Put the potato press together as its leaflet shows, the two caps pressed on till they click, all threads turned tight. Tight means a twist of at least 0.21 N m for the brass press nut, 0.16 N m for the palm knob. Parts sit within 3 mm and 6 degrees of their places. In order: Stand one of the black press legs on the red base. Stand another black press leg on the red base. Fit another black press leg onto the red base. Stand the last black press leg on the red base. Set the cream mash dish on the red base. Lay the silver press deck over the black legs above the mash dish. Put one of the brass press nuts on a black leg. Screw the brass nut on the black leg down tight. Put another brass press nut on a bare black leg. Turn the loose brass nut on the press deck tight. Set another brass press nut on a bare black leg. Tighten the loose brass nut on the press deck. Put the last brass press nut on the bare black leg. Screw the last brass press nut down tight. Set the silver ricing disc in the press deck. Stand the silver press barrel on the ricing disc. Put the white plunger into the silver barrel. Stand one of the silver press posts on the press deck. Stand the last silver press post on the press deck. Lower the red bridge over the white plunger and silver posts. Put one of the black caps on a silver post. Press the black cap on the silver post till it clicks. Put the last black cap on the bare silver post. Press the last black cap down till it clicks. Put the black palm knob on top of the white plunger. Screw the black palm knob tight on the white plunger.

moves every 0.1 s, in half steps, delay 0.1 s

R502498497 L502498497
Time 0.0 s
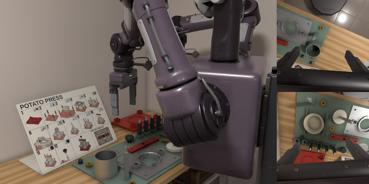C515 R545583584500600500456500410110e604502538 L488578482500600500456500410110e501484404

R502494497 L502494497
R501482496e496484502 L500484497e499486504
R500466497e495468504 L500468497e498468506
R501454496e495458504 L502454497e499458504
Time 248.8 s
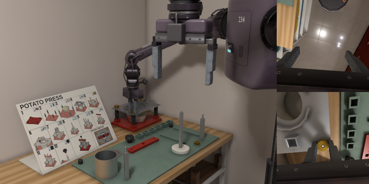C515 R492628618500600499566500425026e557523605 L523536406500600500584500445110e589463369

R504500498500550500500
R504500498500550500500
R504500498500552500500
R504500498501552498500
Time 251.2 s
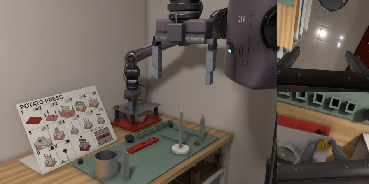C515 R492628619501600500460500408041e557525605 L523536406500600500584500445110e589463369

hold
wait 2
R502484497
R505470496
R516464495502492501500
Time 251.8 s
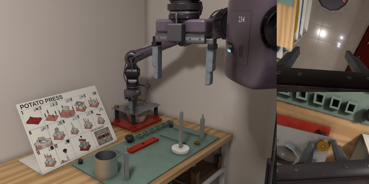C515 R492626619500600500460500408041e558524606 L523536406500600500584500445110e589463369

R528468488500480500500
R543488484500462500500
R556510481500446500500
R561514480500440500500
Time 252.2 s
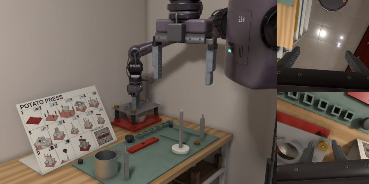C515 R499622616500600500481500402041e567519610 L524536406500600500584500445110e589463369

R560510479499438502500
R556516481500438500500
R546526484500440500500
R527534490500448500500
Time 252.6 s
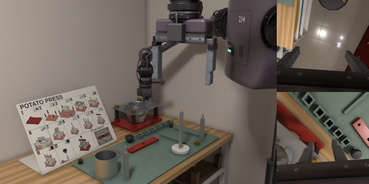C515 R511626613500600500527500404041e574515612 L524536406500600500584500445110e589463369

R512536494500460500500
R502522497500478500500
R501506498500492500500
hold
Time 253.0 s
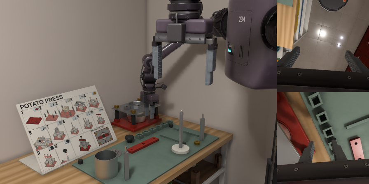C515 R513632612500600500550500414041e573517611 L523536406500600500584500445110e589463369

R504496498
hold
hold
B501504496
